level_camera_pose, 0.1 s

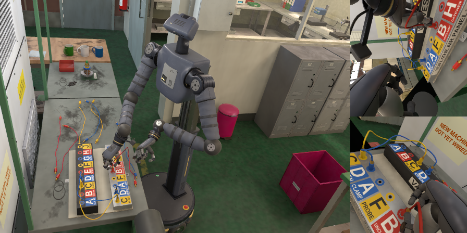R -183 1178 1178, 12 98 -13, -71 0 -70, 7, tips 17 31 106, 18 63 108, 6 44 74, -10 40 66, -22 39 59. L -6 1078 1134, 25 64 -72, 94 0 33, 23, tips 17 -21 107, 17 -73 107, 6 -43 74, -10 -40 66, -21 -39 60. Base. Camera 1237, 8 55 83, 99 -14 0
R454795545512598487429500430007t500500500i500500500m500500500r500500500l500500500 L499769534525564428594500533023t500500500i500500500m500500500r500500500l500500500 B500500500

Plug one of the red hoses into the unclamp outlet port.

R454795545512598487429500430000t500505500i500495500m500500499 L499769534525564428594501533022t500500499
